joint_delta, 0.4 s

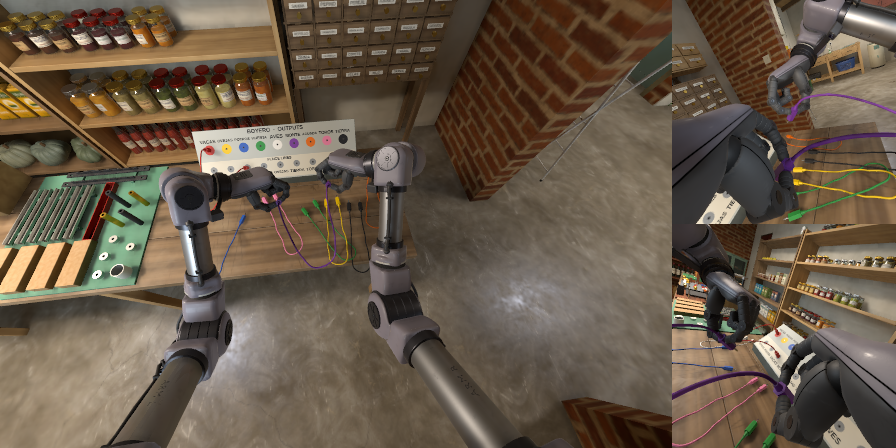R joints 40 -17 90 37 -95 -25, 598 25 1037, -7 46 -89, 59 73 34, 4, tips 14 32 109, 22 56 109, 5 46 62, -12 43 56, -28 40 51. L joints 29 11 109 61 -95 -17, 548 146 1029, 0 -43 -90, -62 71 -34, 4, tips 16 -32 109, 22 -56 109, 5 -45 63, -12 -43 56, -28 -40 51. Torso joints 444. Base. Head 0 63. Camera 222 0 1537, 45 0 -89, 0 -100 0

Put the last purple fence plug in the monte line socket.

R499499501500499500496t503511494i499492496m500500500r500500500l500500500 L499501501501499501496t502490495i499508495m500500500r500500500l500501501 B598523537
